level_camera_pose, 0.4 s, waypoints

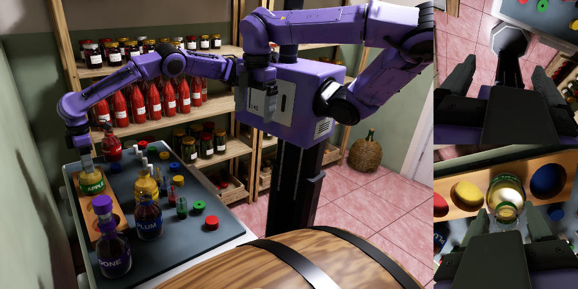R -440 516 827, 0 100 0, -52 0 86, 60. L 98 284 722, 0 100 0, -66 0 75, 94. Base. Camera 1522, 0 47 88, 100 0 0
R390629457500600500448500586060 L525571431500600500434500575094 B500500500

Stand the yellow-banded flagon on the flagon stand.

R390621457500600500448500586060 L524571430
